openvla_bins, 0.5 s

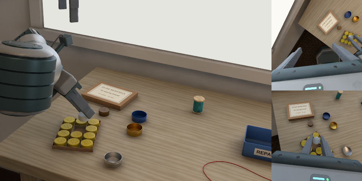R -138 53 1117, 40 58 71, 65 37 -66, 31. L -207 -242 1258, -5 89 46, 38 44 -81, 128. Camera 631, 4 -89 -46

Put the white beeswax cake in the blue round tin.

200 114 160 128 128 128 57 128 128 128 128 128 128 255
